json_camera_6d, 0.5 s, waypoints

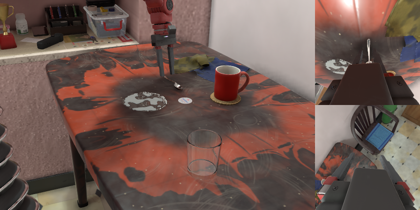R 154 -174 413, 47 84 27, -59 53 -61, 80. L 34 -119 1364, 11 96 25, 89 -21 42, 30. Camera 1275, 1 -89 -46
{"right": {"position": [0.154, -0.174, 0.413], "rotation": [0.659, -0.130, -0.740, -0.587, 0.527, -0.615], "gripper": 0.080}, "left": {"position": [0.034, -0.119, 1.364], "rotation": [-0.453, -0.172, 0.875, 0.885, -0.205, 0.418], "gripper": 0.030}}

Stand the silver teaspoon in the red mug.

{"right": {"position": [0.154, -0.174, 0.413], "rotation": [0.659, -0.129, -0.741, -0.587, 0.527, -0.614], "gripper": 0.080}, "left": {"position": [0.038, -0.110, 1.376], "rotation": [-0.410, -0.171, 0.896, 0.906, -0.187, 0.379], "gripper": 0.030}}
